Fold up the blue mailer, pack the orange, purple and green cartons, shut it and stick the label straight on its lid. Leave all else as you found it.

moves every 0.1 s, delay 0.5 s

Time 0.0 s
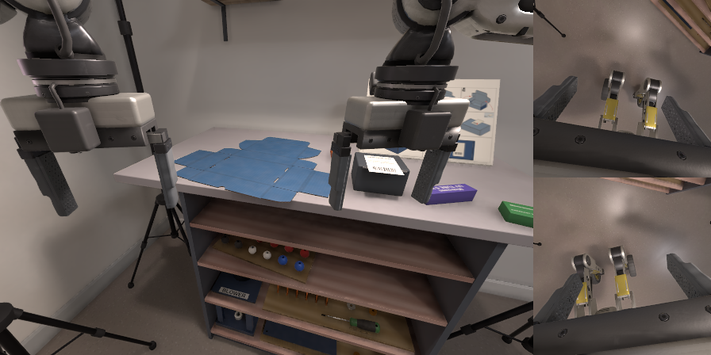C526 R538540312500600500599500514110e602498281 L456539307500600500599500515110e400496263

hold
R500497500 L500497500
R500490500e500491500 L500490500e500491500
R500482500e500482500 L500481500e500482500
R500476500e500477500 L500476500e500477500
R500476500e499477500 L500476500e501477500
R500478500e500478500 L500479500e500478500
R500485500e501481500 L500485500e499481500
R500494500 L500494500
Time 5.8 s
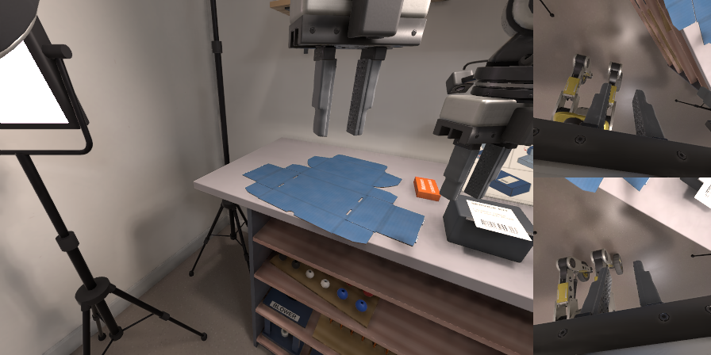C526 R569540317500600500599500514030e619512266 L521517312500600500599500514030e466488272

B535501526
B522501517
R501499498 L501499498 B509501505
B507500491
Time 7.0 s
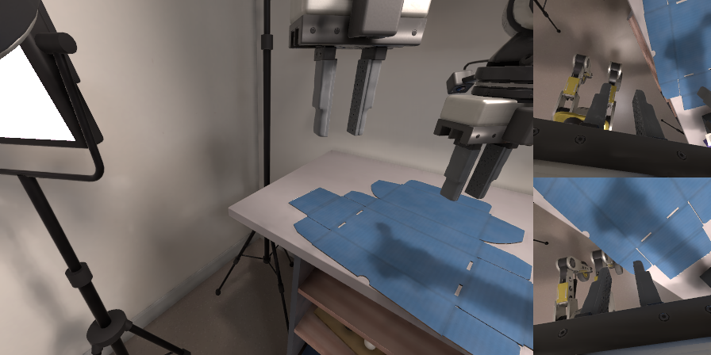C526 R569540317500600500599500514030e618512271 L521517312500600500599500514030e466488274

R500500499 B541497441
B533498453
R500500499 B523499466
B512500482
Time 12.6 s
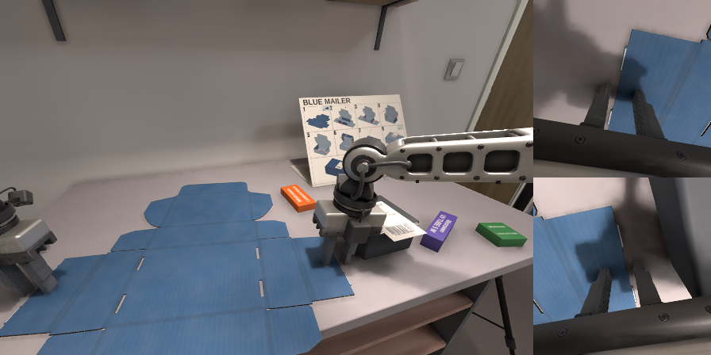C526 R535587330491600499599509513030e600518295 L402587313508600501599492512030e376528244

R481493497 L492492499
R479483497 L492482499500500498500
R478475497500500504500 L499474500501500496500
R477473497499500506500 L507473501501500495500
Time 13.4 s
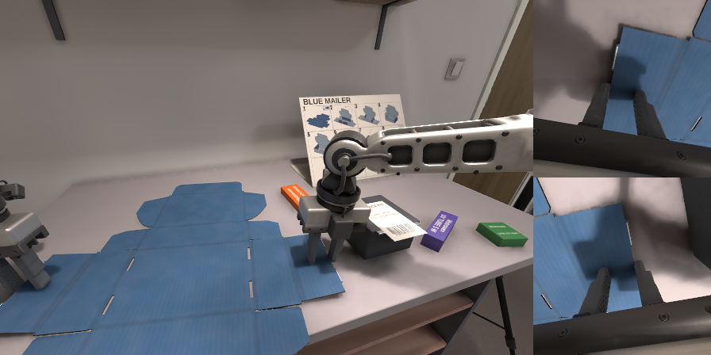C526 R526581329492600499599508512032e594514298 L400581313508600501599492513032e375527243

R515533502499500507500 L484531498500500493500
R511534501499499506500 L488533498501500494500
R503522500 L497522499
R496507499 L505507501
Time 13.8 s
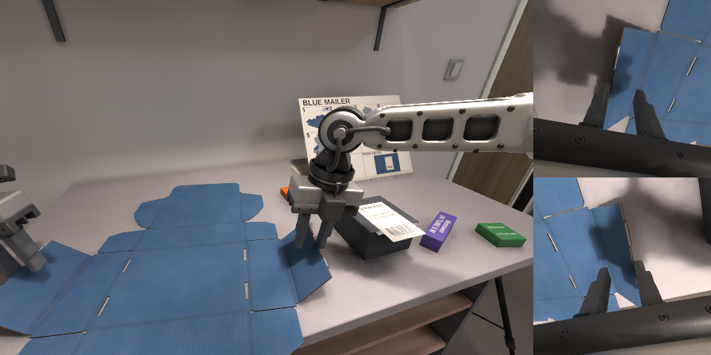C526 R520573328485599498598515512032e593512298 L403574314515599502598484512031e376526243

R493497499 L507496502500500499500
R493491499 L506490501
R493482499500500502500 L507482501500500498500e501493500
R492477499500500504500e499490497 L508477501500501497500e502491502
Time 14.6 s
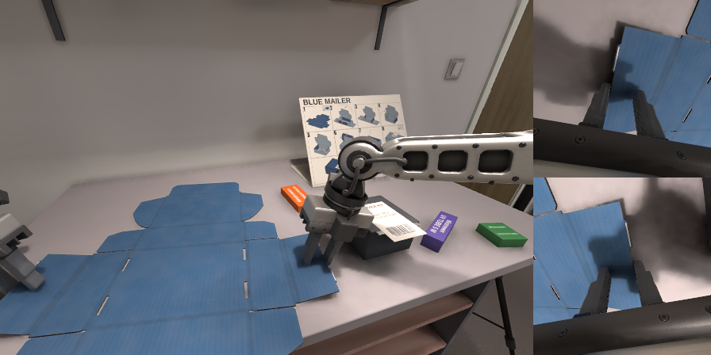C526 R525582329477597497596524512031e600519295 L399582313524597503596476513031e374529240

R475477512499496508500 L504477502501496493500
R473479511499496507500 L504478502501496493500
R471479511499496506500 L506479502501497494500
R469480509499497505500 L510480503501497495500
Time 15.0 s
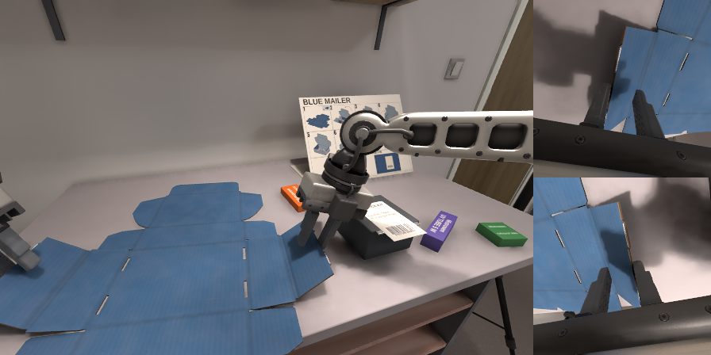C526 R521572329471596496595529512030e599516295 L402572313529596504595471512030e375527240

R467478503499498504500e475489509 L521478505501498496500
R465477496500499503500 L531478507
R463482492501500501500 L537483508
R463490492501500499500 L537490508500500501500e508488515
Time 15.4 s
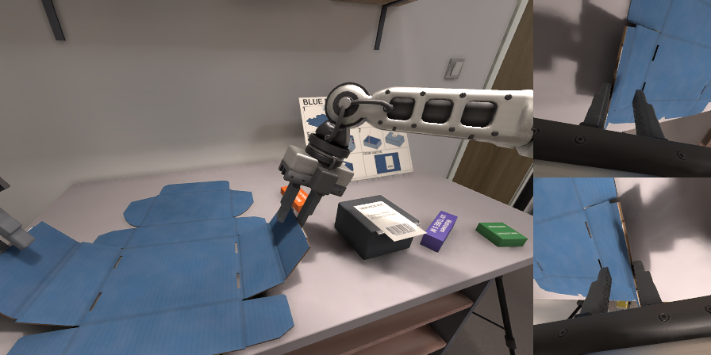C526 R508561334461592492590540517030e591515300 L404561314539592507590460518030e375526240

R470496494500500498500 L530496506500500502500e507489512
R484500496500500498500 L517499503499500502500
R511502502 L489502498
R536504508500500499500 L463504493
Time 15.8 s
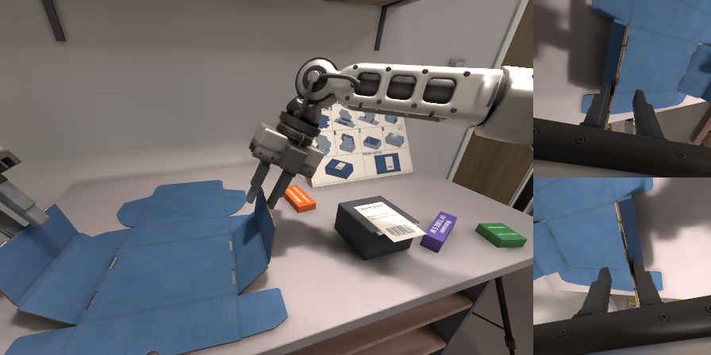C526 R496554334458590491588543519030e583511303 L414554316542590509588457519030e376523242

R549509511501500496500e532505491 L451510490500500503500
R548515513502500492500e524502491 L452515492499500508500
R531515522503500488500 L463515507497500512500
R512513532503500486500 L476513525497500515500e512487527
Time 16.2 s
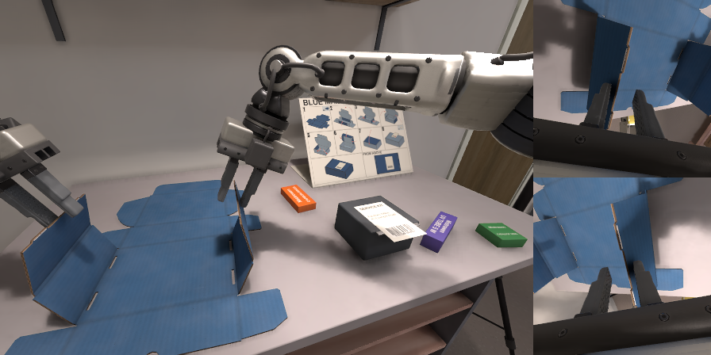C526 R488552332460591491589541519030e574508304 L422552318539592508590460519030e378520247

R491512541502500486500 L492512541497500514500
R477510544502500488500 L503509550498500512500
R472515541502500491500 L508515549498500510500
R476525536502500492500 L508525543499500508500
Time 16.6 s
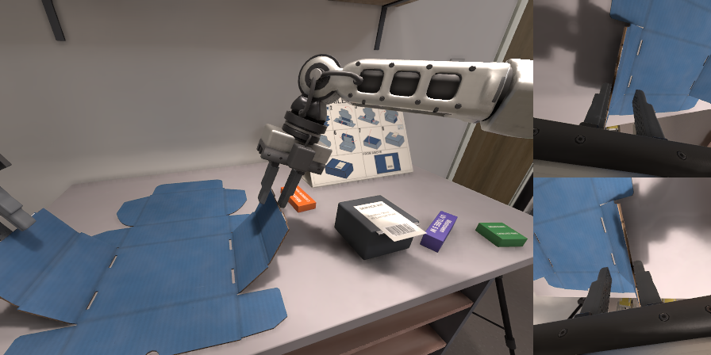C526 R505556337467594493592533520030e583510302 L404556315533594507592466520030e376523242

R484540523502500495500 L505540528500500506500
R492553510 L502554512500500503500
R498551503 L501552503
R499539500 L501539501e497514500
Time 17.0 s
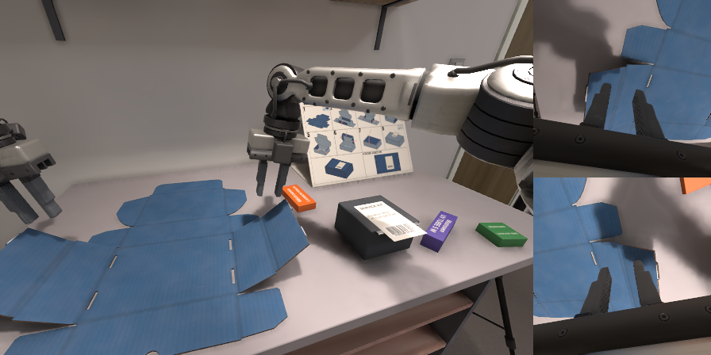C526 R499562356487599496597514521030e558512308 L402562335513599502597486521030e387517262

R499522500 L500521500e499504500
R500509500 L500508499e499501499
hold
hold
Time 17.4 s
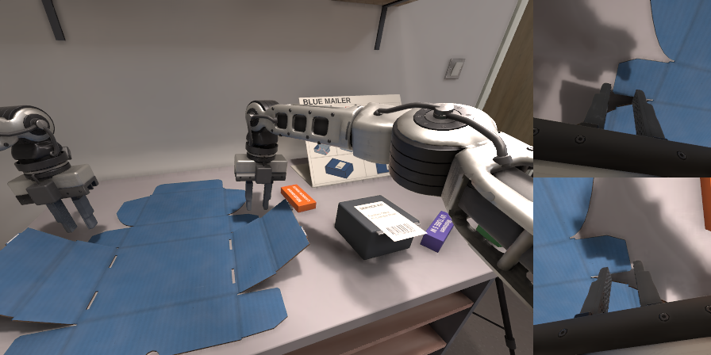C526 R495579362491600498597509521030e549521310 L403579342508600501597492521030e391522270

R494502499 L506501502
R489502499 L512501504
R489502499 L511501504
R494501499 L505500502
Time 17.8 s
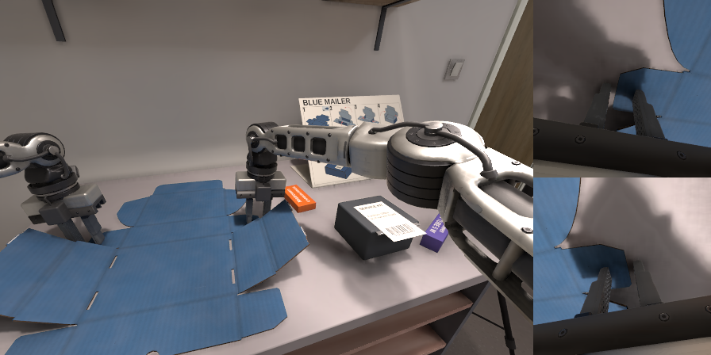C526 R495587362491600498597509521030e549526311 L403587342508600502597492521030e390526270

R494494499 L505492502
R493485499 L506484502501500498500
R490476497499500505500 L510476502501500495500
R486474496498499509500 L513474503502501491500
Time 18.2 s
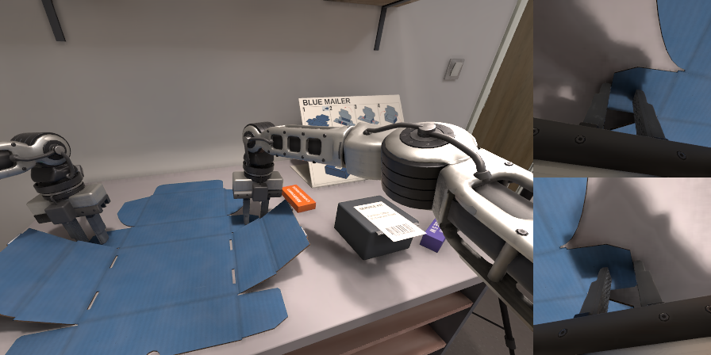C526 R493587362492600498598508521031e547526311 L405587343507600502597493521031e391526271

R483476496497499513500e504491499 L517476504503501487500
R480478495497499515500e507493499 L519479504503500485500
R477482494496500517500 L522483505503500484500
R475486494496500518500 L524486505503501483500
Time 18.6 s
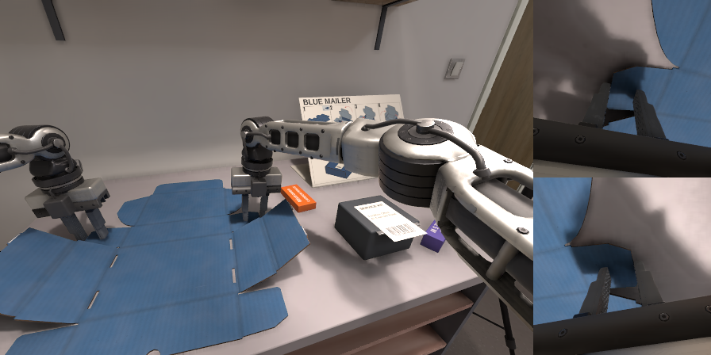C526 R492583362492600498598508520032e546525311 L406583343508600502597492522031e391525271

R473491494496499517500 L525491506503501483500
R472495493496499515500 L525496506503500485500
R471502493497499510500 L527502506502500489500
R471510493498500505500 L528509506
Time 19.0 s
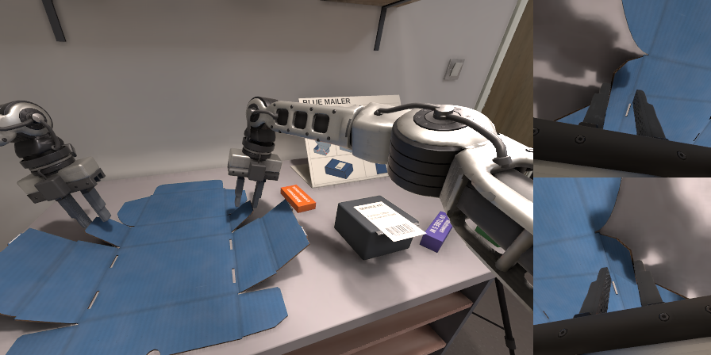C526 R487572361476597495595525520031e548521310 L411572345524597506595475521031e391523270

R471522493 L527521506e506503508
R473532495499500499500 L524531506499500501500e506506508
R479528496 L521527505
R486525496 L515526502
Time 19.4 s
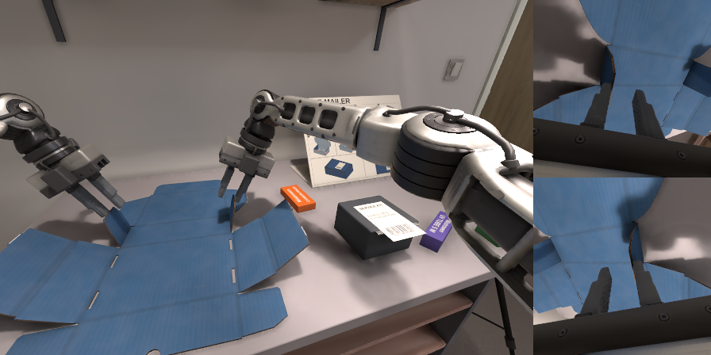C526 R476566359454588491586547519029e550523311 L423567347546588511586453519029e390525270

R492520498501500499500 L508521502500500501500
R496510499501500498500 L503510501500500502500
R504482501500500498500 L496482499500500502500
R512457503500500497500 L488457497499500503500
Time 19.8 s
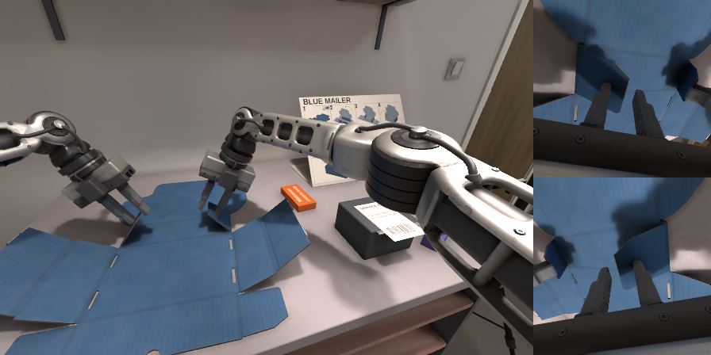C526 R466575356454588490586547518030e543527311 L432575349546588510586453519030e392527272

R525449504502500491500 L476449493498500508500
R534459501503500486500 L469459488497500514500
R533477489503500487500 L474477477497500513500e492479483
R527491476502500492500 L485492467498500508500
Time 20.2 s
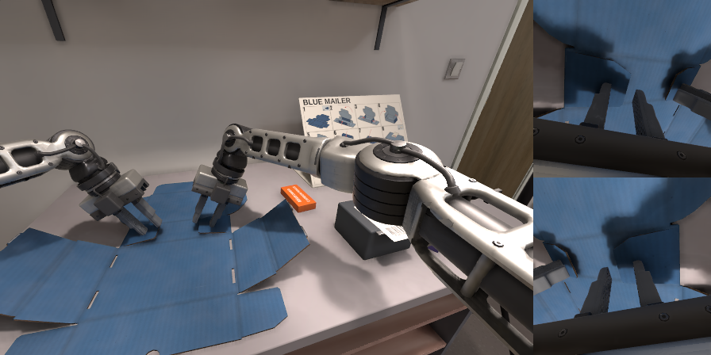C526 R464579355456589490587545519030e539530310 L435579349544589509587455519030e393529274

R525499467501500495500e542480498 L491499459499500505500
R527501459500500495500e544479493 L491501451499500505500
R531502451501500494500 L491502444498500506500
R532502448501499493500 L491502441498500507500
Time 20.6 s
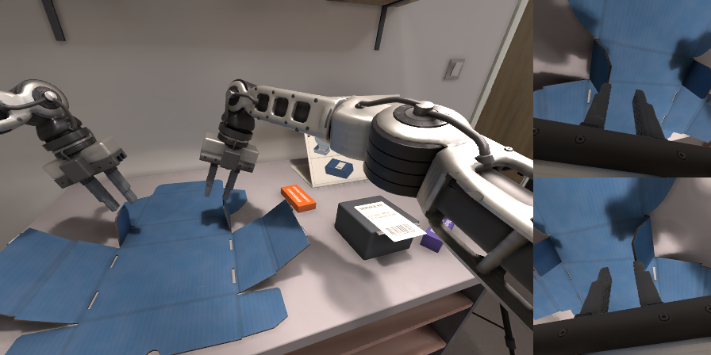C526 R474563356468595493593532520030e541520309 L425563345531595507593468520030e394521272

R532502448501499493500 L491502440498500507500
R532502448501500493500e532484484 L491501440498500506500
R531504450500500493500e528485484 L491504442498500506500
R526513458500500494500 L493513452498500505500
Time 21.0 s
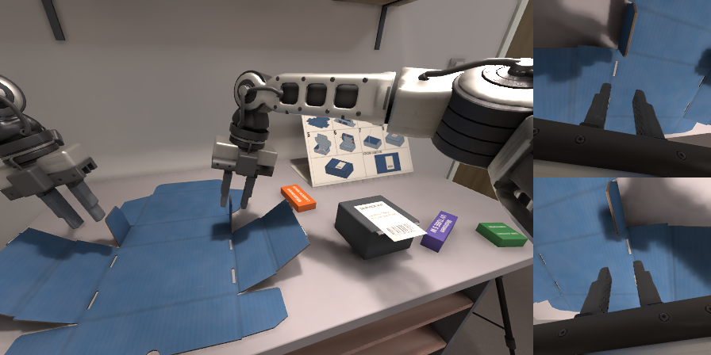C526 R487562338478597496595522520030e563509306 L420562323522598505595478521030e382518254

R519526469500500496500 L494526465498500504500
R510542484 L497542481
R503551495499499499500e496517511 L499551494
R500544499 L500544500
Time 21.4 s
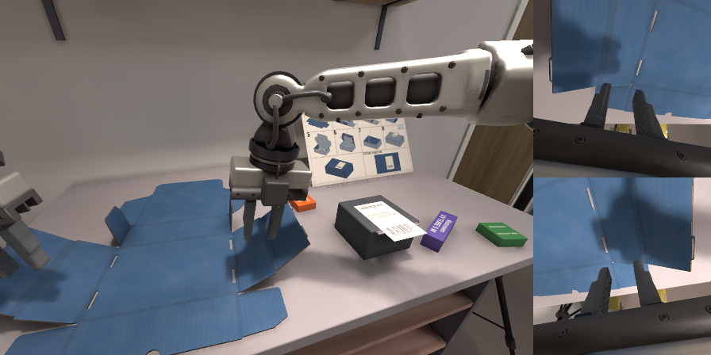C526 R501563316487599498597513521030e578502300 L416563298512599504597488521030e374524235

R500529499 L500529500
R500514500 L500513499
L500504500
hold
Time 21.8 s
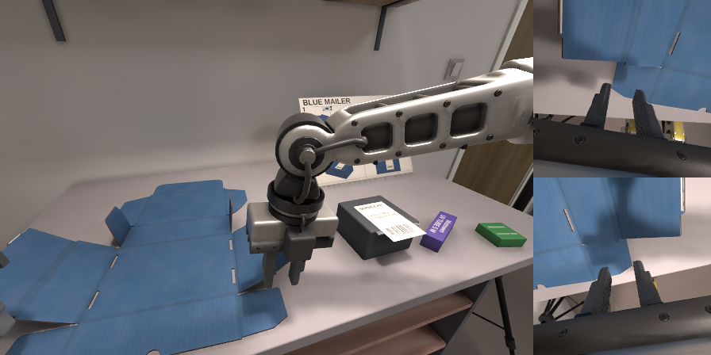C526 R506579308491600498597509521030e580506301 L415579288508600502597491522030e372532227

hold
R494502500 L506501502
R489502499 L512501504
R489502499 L510501503
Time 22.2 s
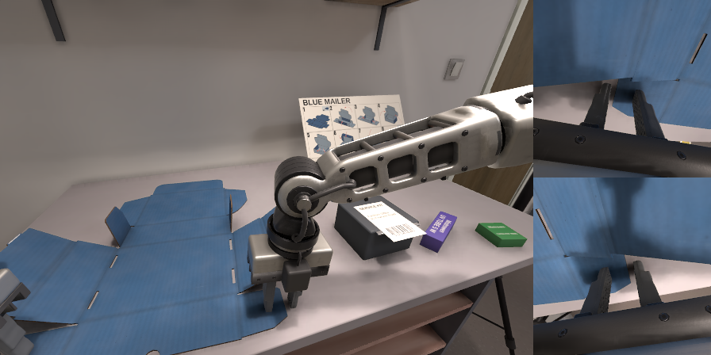C526 R506587308492600498597509521030e579509303 L415587288508600502597491521029e372533226

R493500499 L505500502
R493493499 L504493501
R492484499500500503500 L505484502500501498500e501492502
R490476499499500506500 L509476502501501494500
R487474498498500510500 L513474502502501491500
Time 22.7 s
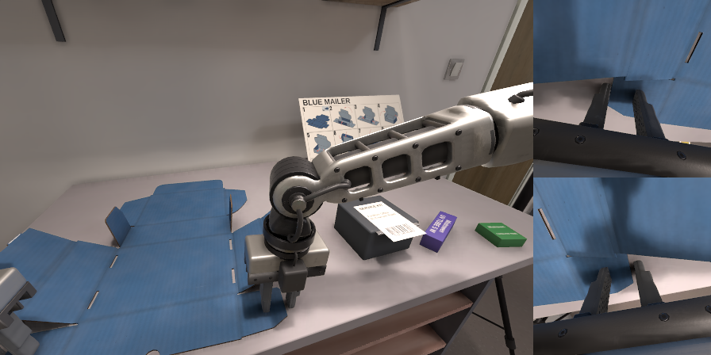C526 R505587308493600498598507521032e576509304 L417587289507600502597492522032e372532229

R483475497497500514500 L516477503503500487500
R480478496497500516500e513502496 L519479504503500485500
R477482496497500517500 L522482505504500483500
R475486495496499518500 L524486505504501482500
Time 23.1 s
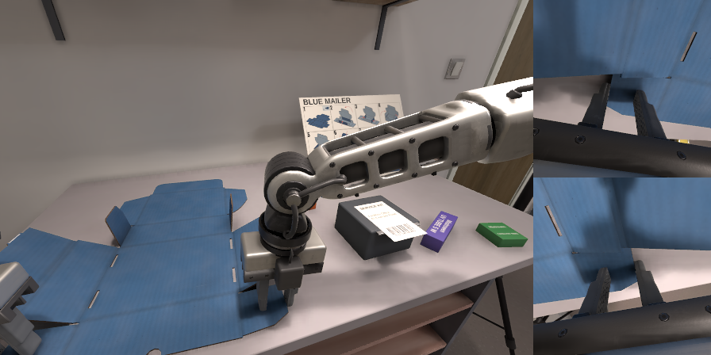C526 R504584307493600498598507521032e577508303 L418584289507600501597493521032e372531229

R474491495496499517500 L525491505503501482500
R473496495496500515500 L526496505502500484500
R472502495498500511500 L527502505501500489500
R471509495499500506500 L528509505500500494500
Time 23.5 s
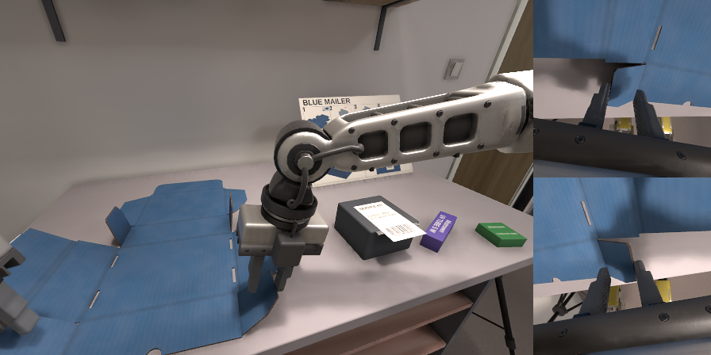C526 R500574307479598496596522520032e582507301 L422573290521598505595479521031e372530228

R472521495e474502510 L527520505
R474530495500500499500e470504511 L525529506500500500500
R480527496e475504509 L521527504
R486526497500500500500e481506507 L515526503500500501500
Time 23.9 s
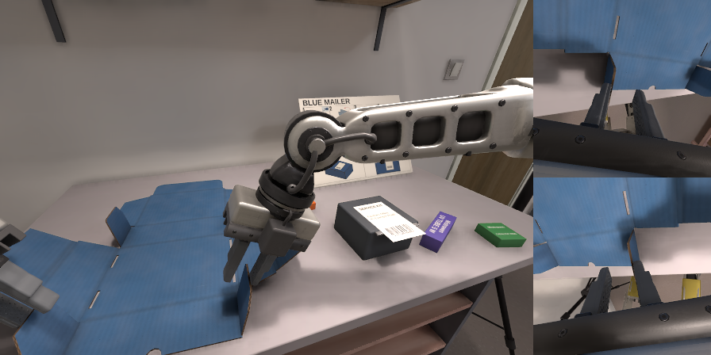C526 R489567305455589491587546518029e583511302 L433567293544589510587455519029e372531227

R491520499500500500500 L508521502e502496509
R496512499500500498500 L503509501500500502500e501496505
R502500500501500496500 L495480499500500502500e500494497
R506492501501500494500 L487456498499500503500
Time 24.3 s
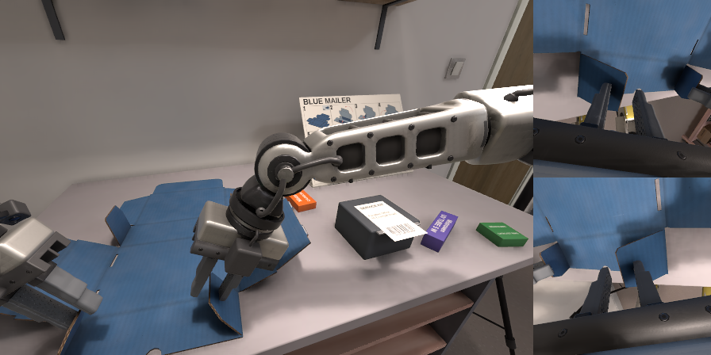C526 R479574302454588490586547518030e575512305 L443574295546588510586453519030e373529233

R508487502502500493500 L474450498498500509500
R509487502502500492500 L466460503497500515500
R509489501502500493500 L469477524498500515500
R509491500503500493500 L476492547499500512500e514478534
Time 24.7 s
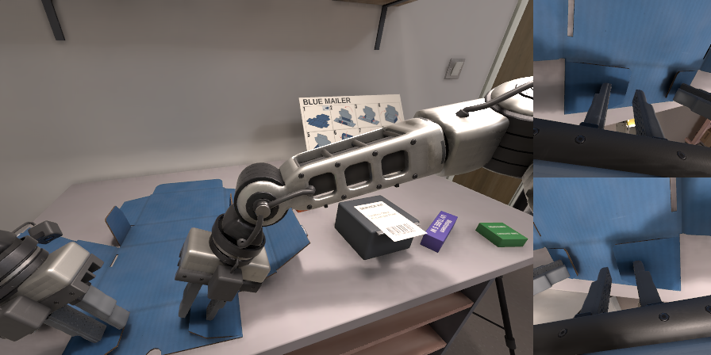C526 R475582301456589490587545518029e568513307 L447581295544589509587455519030e374528237

R509494500505500493500 L480501559500500511500e519479541
R509496500507501493500 L481502562501500511500e522485543
R510498500508501493500 L481503562501499510500e526488544
R510499500508501494500 L481502563501499510500
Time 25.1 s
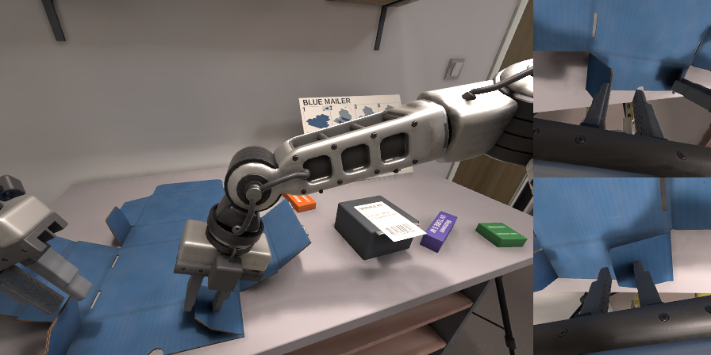C526 R478577302466594493592535519030e567508305 L436563297531595507593469520030e375522239

R511499499508501494500 L481502563501500510500
R511500499508501493500 L482504560502500510500
R510500499508501493500 L486510548502500508500
R510500499508501493500 L490518533501500506500
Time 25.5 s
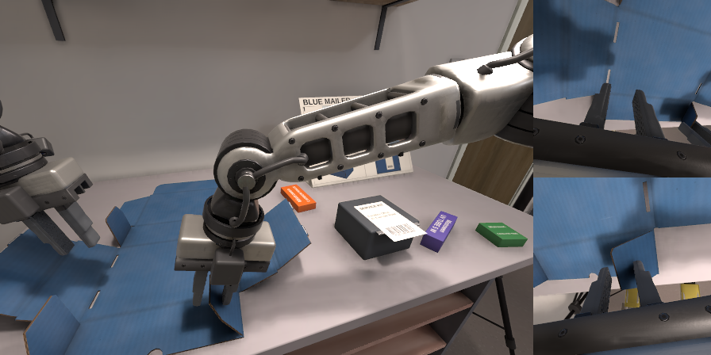C526 R482575302475597501595524521030e565501302 L427562321516599507597483520030e384515257

R510500499509501493500 L494526518
R510500499508501494500 L497529507
R506499499505501496500 L499520501
hold
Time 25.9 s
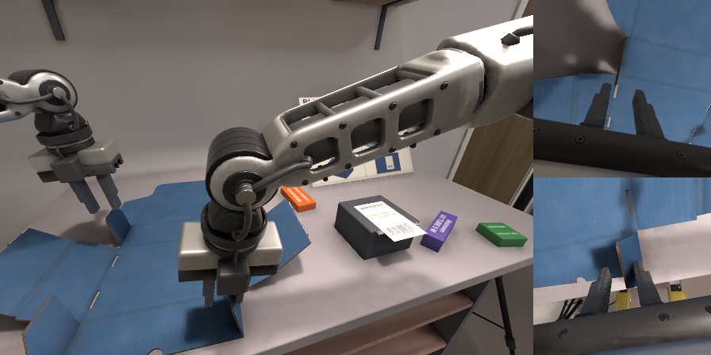C526 R487574302485598513597512522030e562496299 L419563346502600508598496521030e398514274

R500500500 L500501500
hold
hold
hold
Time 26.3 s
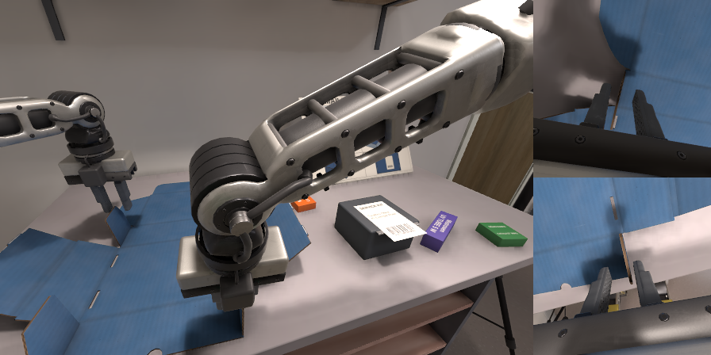C526 R490574301493597524598501521030e560492296 L417572352498600508598500521030e401518278

R500500500500500500470 L500500500500499500470
hold
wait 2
R501499502496500499500 L500499499503500501500e496494495
R500496507488500497500 L503496498509500503500
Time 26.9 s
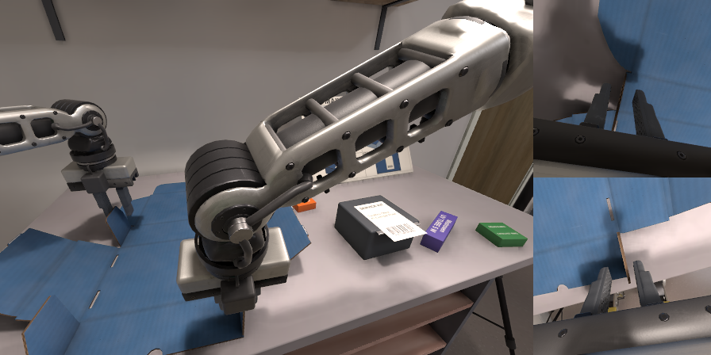C526 R491574301495597526598500521030e559491296 L417574352498600508598500521030e400519278

R500494511480500495500 L504494496514500504500
R498493514475500494500 L503493493516500504500
R497494516471500494500 L502492490518500503500
R496496518469501494500 L503492488521500504500
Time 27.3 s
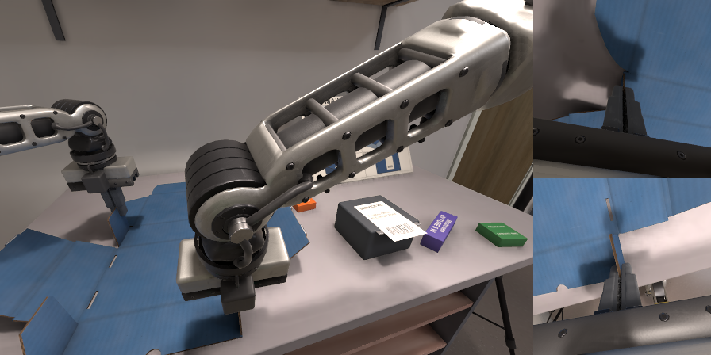C526 R491574301494597525598500521002e559492296 L418574352499600509598499521002e400518277

R496499519469501494500e472533515 L504493487522501504500
R495502519470501493500 L504495487522501504500
R495506519477501494500 L504497486520501504500
R495512519487501497500 L505499484517501503500
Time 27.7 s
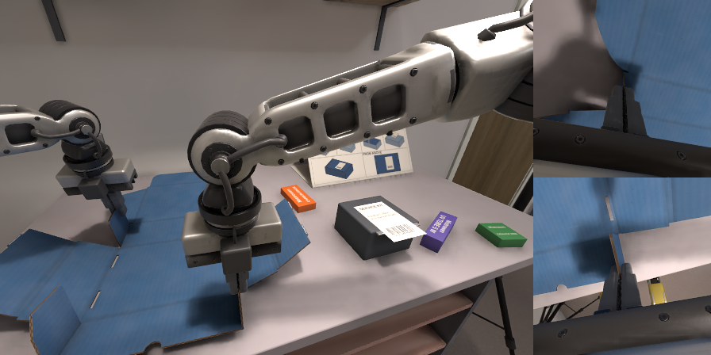C526 R490571306502600495598500522002e559503304 L419572350492595529597501522002e391515267

R495517521 L506502483513501502500
R494522522 L507505482508502501500
R494525520508502501500 L508510480503503500500
R494525516512502502500 L509514479501503500500
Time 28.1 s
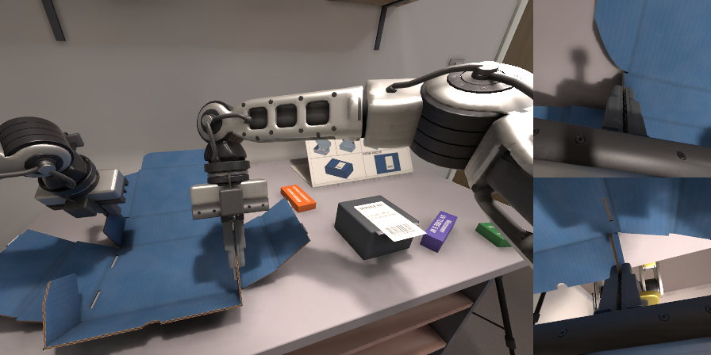C526 R489569314511586451597500522002e545517309 L420569345486580559597501523002e383517255

R495522515516501503500 L508519479500502500500e495507492
R495519513519501504500 L506523480500502500500e496508493
R496516510521501504500 L505526482501502500500
R497512507521501504500 L505528484501502500500
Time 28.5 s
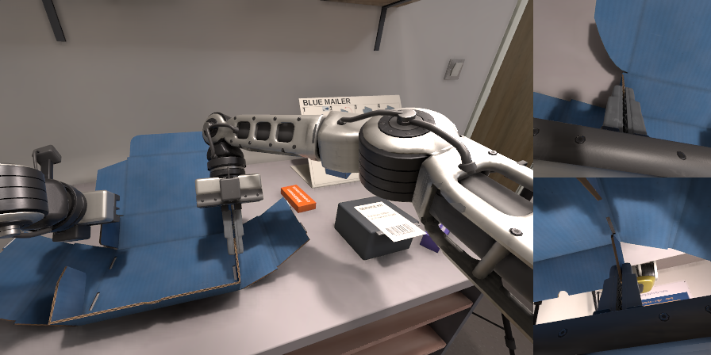C526 R487573322513581443597501523003e537524309 L421568339482565574597500524002e379521249

R497509505519501504500e520480497 L504527489500502500500
R497507504517501504500e515481496 L503524494498502500500
R498506503512501503500 L501519498
R499505502507501502500 L500513499497501499500
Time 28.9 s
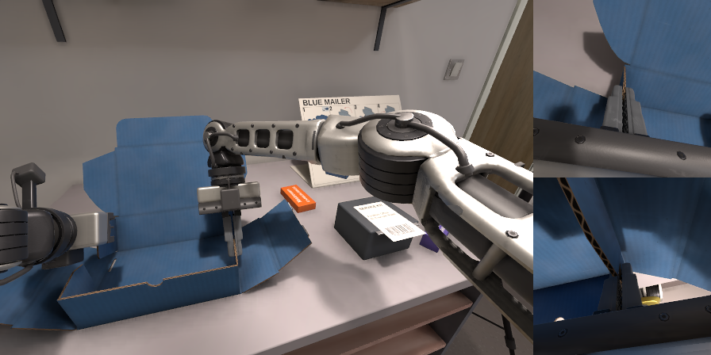C526 R486578327509590458598500522003e540522309 L423570332481558579597500523003e377523246

R499505502
hold
hold
R499505502502500500540
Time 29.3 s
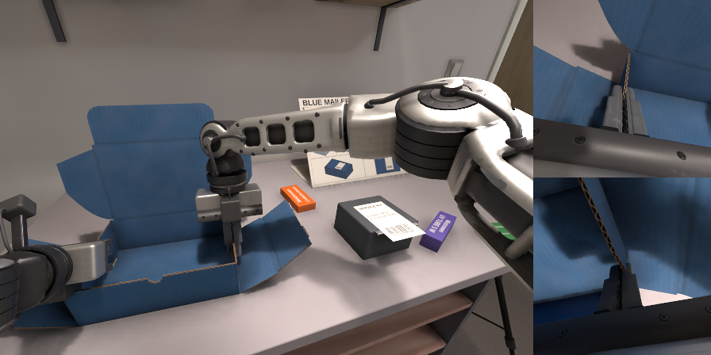C526 R485580329503599484598500522003e548512308 L424575327481552583598500522003e376528244

R499505502502500500540
R499503501501500500540
R499500501501500500522
hold
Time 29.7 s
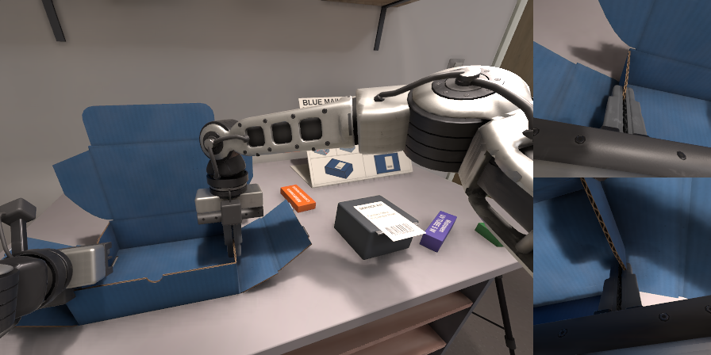C526 R485580329503599487598500521002e549512308 L425576326482552583598500522002e375528244

hold
R500490499500500502500
R502467497501500506500
R507453497502500509500
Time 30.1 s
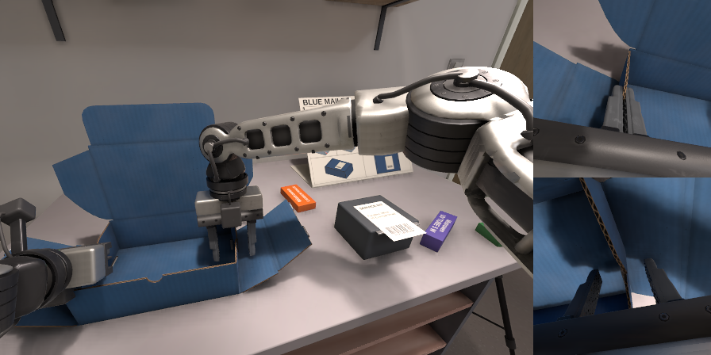C526 R485581329503599488598500521065e549512308 L425575326482552583598500522002e375528244

R517458501502500510500
R529473507502500509500e543489492
R542489514501501507500e548498492 Le500504502
R551499519501500506500e550506491
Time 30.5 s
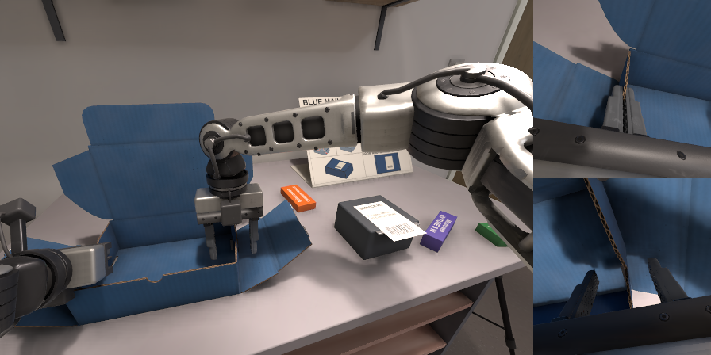C526 R486575328499599489598504521064e552509307 L425576326482552583598500522002e375528244

R554503521501500505500
R554503520501500505500
R552505519501500505500
R544515516501500504500
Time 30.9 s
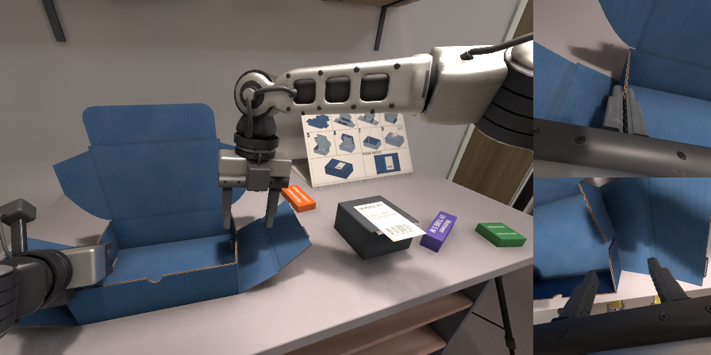C526 R497562330486599492596516521064e570505304 L425576326482552583598500522002e375528244

R529530511500500503500e521516494
R509534505499500504500
R488519499498501509500
R474501495497501515500
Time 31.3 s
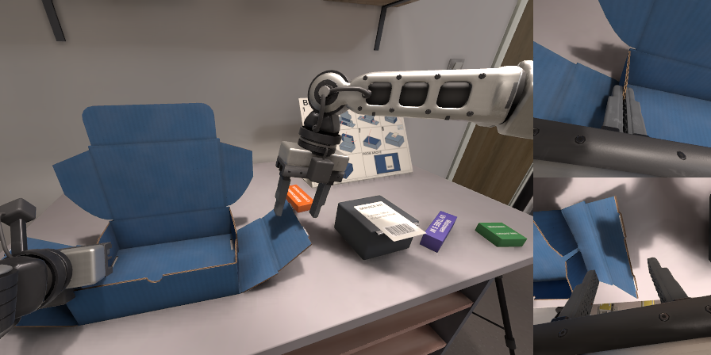C526 R518563338478597494595523521064e586509300 L425576326482552583598500521002e375529244

R469488494496500518500
R465484493495499520500
R462486493495500522500
R460493492495500523500e500516504
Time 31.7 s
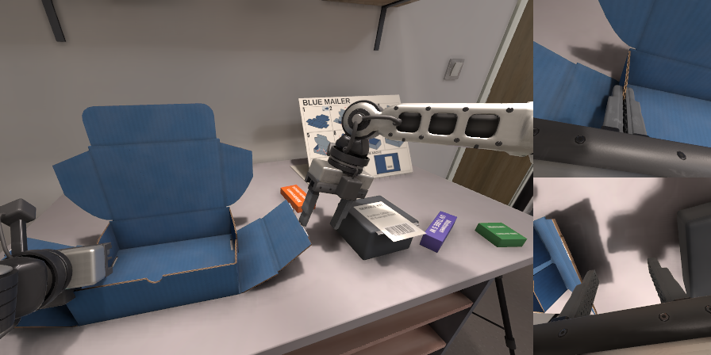C526 R526574341469595493592532521064e597517297 L425576326482552583598500521002e375529244

R460502492495500523500
R463509492495500521500
R468513493496500517500
R472511494498500510500
